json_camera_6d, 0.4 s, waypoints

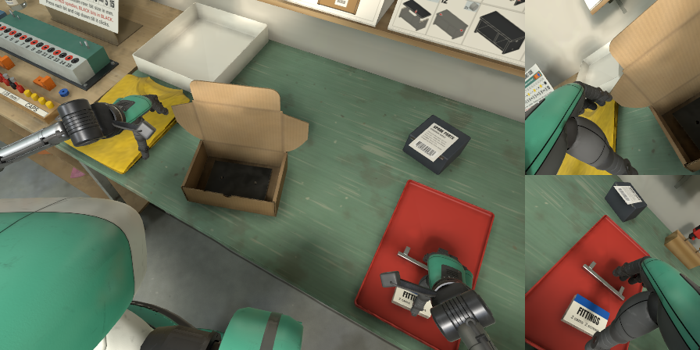R 328 223 720, 6 55 83, 45 -76 47, 96, tips 18 -10 124, 21 106 124, 4 107 126, -12 108 121, -28 104 102. L -246 -98 803, 9 41 91, -22 90 -38, 96, tips 15 12 123, 21 -105 124, 4 -107 125, -12 -107 122, -27 -101 104. Base. Camera 838, -6 -56 -83
{"right": {"position": [0.328, 0.223, 0.720], "rotation": [-0.893, -0.343, 0.291, 0.445, -0.760, 0.473], "gripper": 0.096, "thumb": [0.018, -0.010, 0.124], "index": [0.021, 0.106, 0.124], "middle": [0.004, 0.107, 0.126], "ring": [-0.012, 0.108, 0.121], "little": [-0.028, 0.104, 0.102]}, "left": {"position": [-0.246, -0.098, 0.803], "rotation": [0.971, 0.163, -0.175, -0.220, 0.897, -0.383], "gripper": 0.096, "thumb": [0.015, 0.012, 0.123], "index": [0.021, -0.105, 0.124], "middle": [0.004, -0.107, 0.125], "ring": [-0.012, -0.107, 0.122], "little": [-0.027, -0.101, 0.104]}, "base": [0.000, 0.000, 0.000]}

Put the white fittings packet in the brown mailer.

{"right": {"position": [0.332, 0.244, 0.740], "rotation": [-0.894, -0.346, 0.285, 0.446, -0.757, 0.478], "gripper": 0.073, "thumb": [0.015, 0.005, 0.124], "index": [0.021, 0.092, 0.125], "middle": [0.004, 0.091, 0.125], "ring": [-0.012, 0.092, 0.122], "little": [-0.027, 0.096, 0.107]}, "left": {"position": [-0.246, -0.098, 0.803], "rotation": [0.971, 0.163, -0.175, -0.220, 0.897, -0.382], "gripper": 0.096, "thumb": [0.016, 0.012, 0.123], "index": [0.021, -0.105, 0.125], "middle": [0.004, -0.107, 0.125], "ring": [-0.012, -0.107, 0.122], "little": [-0.028, -0.105, 0.102]}, "base": [0.000, 0.000, 0.000]}
